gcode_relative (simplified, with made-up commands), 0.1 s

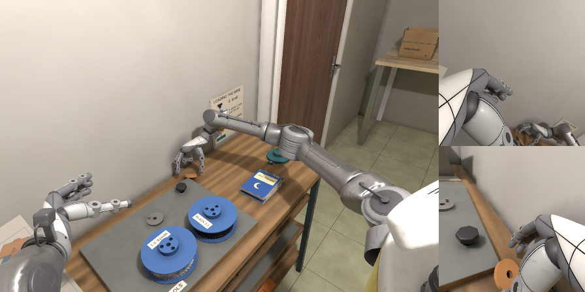R 762 -447 906, -11 38 -92, 88 47 9, 72, tips 11 7 134, 26 96 136, 7 94 136, -11 43 70. L 645 35 1234, -13 -96 -26, -99 13 0, 104, tips 9 10 133, 25 -112 135, 7 -113 135, -11 -113 131. Base. Camera 244 308 1599, 38 -75 -54, -90 -42 -4

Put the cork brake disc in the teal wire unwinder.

T1 G91 G1 X0.4 Y-0.2 Z-6.3 A0.0 B0.0 C0.0 S68.3
T1 M100 (thumb) 0.9 2.0 0.1
T1 M100 (index) -0.3 -1.7 0.4
T1 M100 (middle) 0.0 -1.2 0.0
